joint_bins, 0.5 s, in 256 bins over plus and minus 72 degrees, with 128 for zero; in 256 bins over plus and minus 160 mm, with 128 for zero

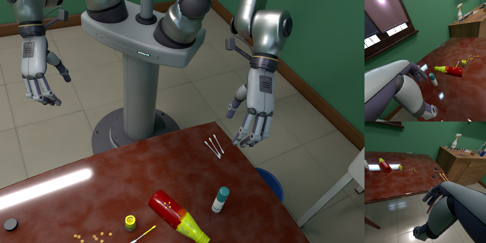R joints -22 39 115 -67 4 78, 532 25 238, -20 33 -92, 96 24 -13, 69, tips 17 8 137, 26 94 138, 5 94 138, -16 95 134. L joints 30 10 119 -62 2 58, 471 509 300, 15 -18 -97, -85 -52 -4, 76, tips 17 -7 137, 27 -99 139, 5 -101 138, -16 -99 134. Camera 1005 516 853, -65 -17 -74, -39 91 13

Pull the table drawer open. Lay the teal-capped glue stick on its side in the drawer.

134 146 128 170 98 125 122 128 133 127 128 123 127 128 124 127 128 124 128 145 145 120 128 95 145 180 128 140 127 128 123 127 128 127 128 128 128 128
